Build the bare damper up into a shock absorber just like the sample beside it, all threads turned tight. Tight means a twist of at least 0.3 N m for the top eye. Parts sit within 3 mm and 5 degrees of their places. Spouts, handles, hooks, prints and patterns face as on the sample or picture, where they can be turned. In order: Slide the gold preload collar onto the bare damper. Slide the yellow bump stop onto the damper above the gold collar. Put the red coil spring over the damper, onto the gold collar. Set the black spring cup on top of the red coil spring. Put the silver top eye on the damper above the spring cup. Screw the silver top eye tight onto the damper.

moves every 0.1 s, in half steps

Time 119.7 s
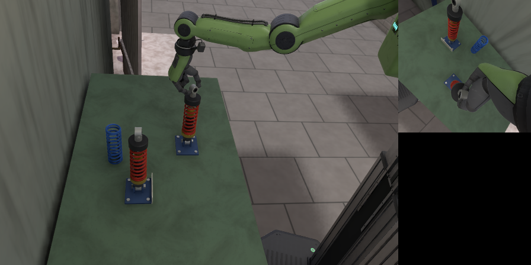C540 R508651490559580513422561482013t515525624i516564625m507544566r490542559e568588477

R503500517505620501500
R507500517505618501500i502487496m500501498r500501498
R510500513504608500500
R511500510503588501500t501509498i501490497
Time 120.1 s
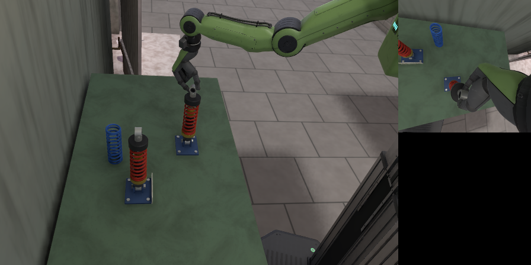C540 R508651491549581466436559549014t515525624i516564625m507544563r490543556e572593480

R508500505502548499500t500503499i500497499m500500501r500500501
R504500500499508498500t500499500i500501500m500499501r500499501
R501500497498462497500t500498500i500502500
R499500494496424498500t500496500i500502500
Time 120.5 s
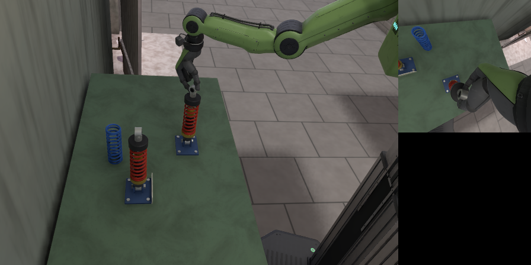C540 R508651491545581462441559555016t515524624i516566625m507544564r490542557e573593480

R496502489496400498500t500495500i500503500
R496500486495388499500t500497500i500507500m500500505r500499504
R500500484496384500500i500507500m500500506r500499505
R501500486496384500500m500500506r500499506
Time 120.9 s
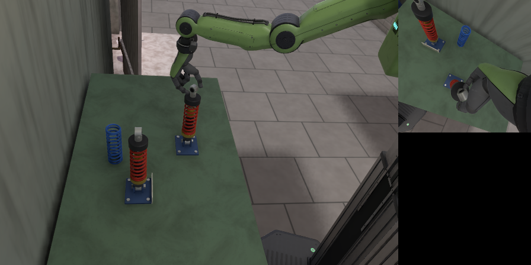C540 R508651490561579498421561504022t515520624i515572625m507543567r490541559e569589478

R505498488497384502500i500501500m500500505r500499505
R507498489495382503500m500500504
R511500491497384502500i500499500r500500502
R510498494498384504500r500500501
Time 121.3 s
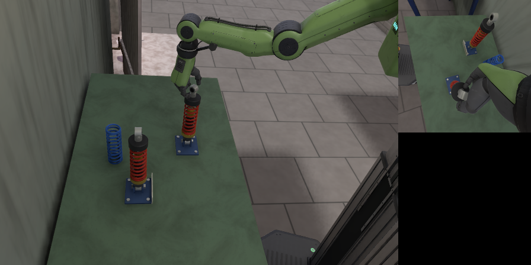C540 R509651490540581542446559439024t515520624i515574625m507543573r490540565e571592473

R513500495498384504500
R513500499499384505500t500503500i500496500
R514500504500382504500t500504500
R513502506500384504500i500496500
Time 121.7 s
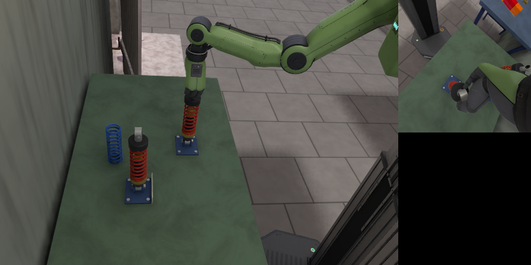C540 R510651489484582555519557420020t515522624i515571625m507543574r490540566e579601470

R510502508502396503500t500499500i500496500
R507500508502414503500i500496500
R503500505501448502500i500495500
R499500503500488500500i500495500
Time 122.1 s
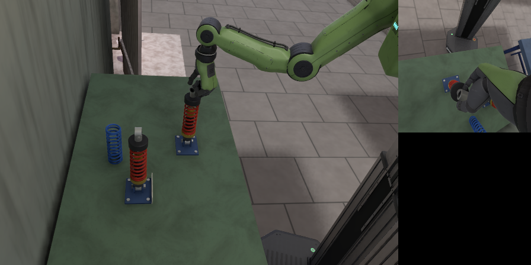C540 R510651489453581536560559446018t515521624i516566625m507543574r490540566e584605470

R496500500499532498500i500495500
R494500497499568498500t500504500i500497499
R489500497498594497500t501507499i501494498m500500498r500500498
R485500497499612494500i501494498m500500497r500500497
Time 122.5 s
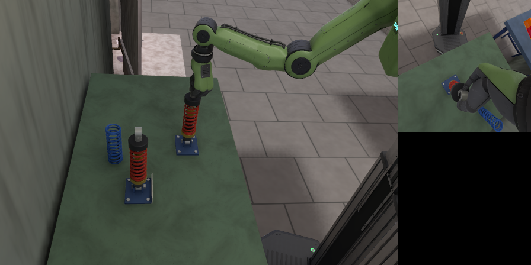C540 R510651490474582551533557425016t515523624i515565625m507543573r490540565e580602470

R483500498500618496500t501507499i501491498m500500497
R484500500502620496500m500500497r500500497
R486500504502620496500t501507499i501489497m500500497r500500497
R486500508502618496500t501509499i501488497m500500497
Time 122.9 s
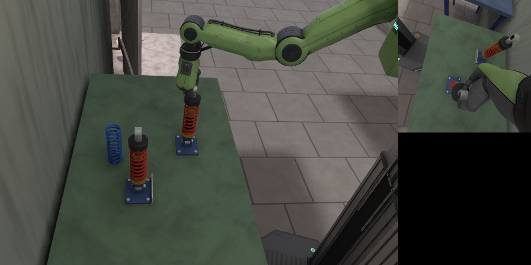C540 R509651489527582551464558426015t515524624i516565625m507544569r490540561e572594472

R488500512505618497500t501510498m500500497r500501498
R492500514505620497500t501511497i502487496m500500497r500501498
R496502516506620499500t501512497i502486496r500501498
R500502516504620500500i502485495m500501498r500501498
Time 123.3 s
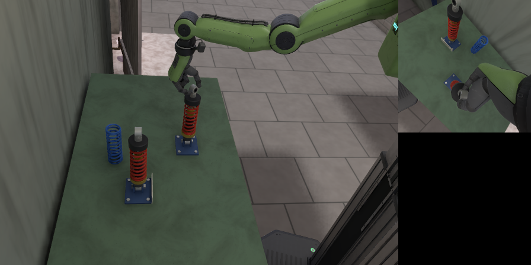C540 R508651490559580513422560482014t515524624i516564625m507544566r490541559e568588477

R505500516504618500500
R507500517504618500500i502487496m500501498r500501498
R511500515504606500500
R512500509503588501500
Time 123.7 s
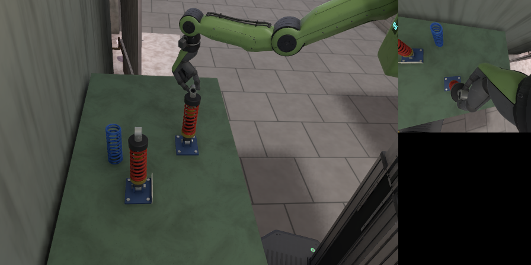C540 R508651491549580467436559548015t515525624i516564625m507545563r490543556e572592480

R509500504503552501500
hold
hold
hold
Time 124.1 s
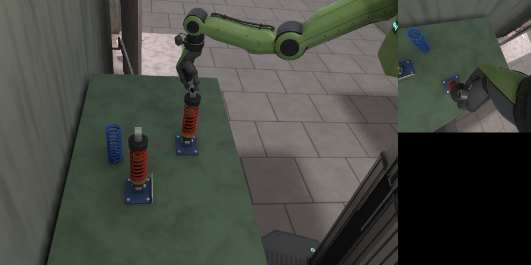C540 R508651491540581457448558563014t515525624i516564625m507545563r490543556e574595480

R504500500499496498500t501506499i501493498
R503500498499488498500t500501500i500499500
R500500496498460497500t500499500i500501500
R498502492496428498500t499497500i500502500
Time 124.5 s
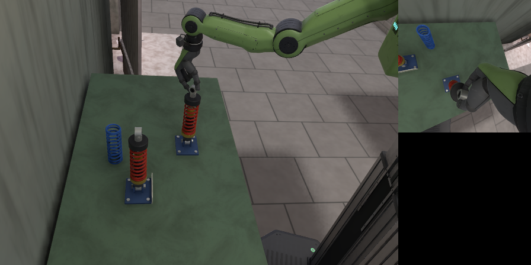C540 R508651491546581462441559555016t516524624i516566626m507545563r490543556e573593480

R498502489496406498500t499496500i500503500
R499500487495394499500t500496500i500507500m500499503r500499502
R500500484496392500500t500498500i500507500m500499506r500499505
R501500486496392500500i500506500r500498506
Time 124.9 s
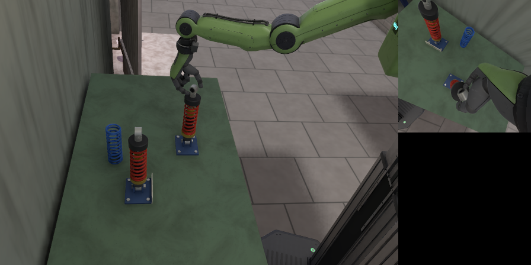C540 R508651490560580502420561498023t515520624i516572625m507544566r490542558e569589478

R503500489496390500500i499502500m499500506r500498506
R506498490497390502500i499499500m499500505r500499505
R508500490496390505500m500500504
R511500491498390504500i500499500m500500502
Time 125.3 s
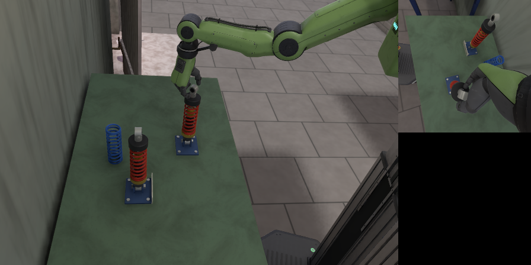C540 R509651490534582547453558433024t515520624i515574626m506544573r490540565e571592474

R511498496498390504500
R512500497498392504500m500500501
R513500502499392503500
R512500505500390504500t500504500i500495500
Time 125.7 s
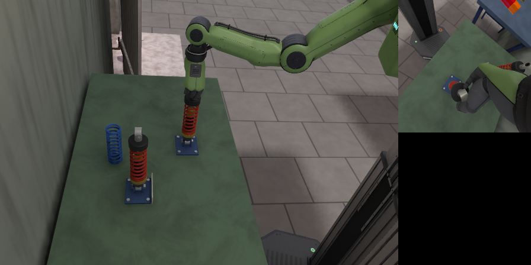C540 R509651489493582556507557418024t515520624i515574626m506543574r490540566e577599470

R511500507500390504500
R511502507502392503500t500504500i500494500
R508502509502402503500t500499500i500494500
R505500509504418502500i500494500
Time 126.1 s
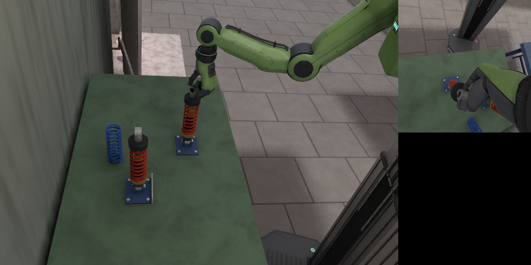C540 R510651490450581531565559453017t515522624i515566626m506543574r490540566e584605470

R501500506503452501500i500494500
R499500503501488502500t500503500i500497499
R497500499500530500500t500508499i501492498m500500498r500500499
R494500497498564497500t500508499m500500497r500500497
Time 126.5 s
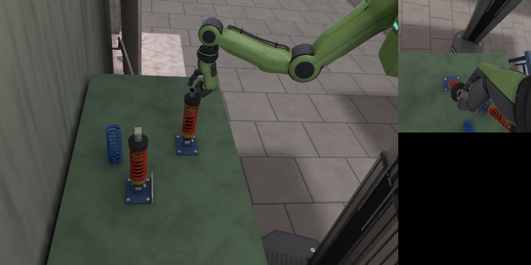C540 R510651490450581532564559451014t515525624i515564626m506544573r490540565e585606470

R491500496498590497500t500507499i501491498m500500497
R488500495498606497500t502508498i501490497m500500497r500500497
R486500496500612496500t503508499i502489497m500500497r500500497
R486500499500614496500t504509498i502488496m500500497
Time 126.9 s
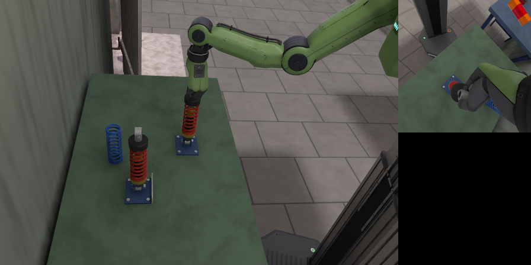C540 R509651489490582556513557419013t514526624i515564626m507544569r490540561e578601470

R485500502501614495500t503510498i502487496m500500497r500501498
R487500505502616496500t503511498i502486496m500500497r500501498
R488500507502616496500t503512497i502485495m500500497r500501498
R492502510503614498500
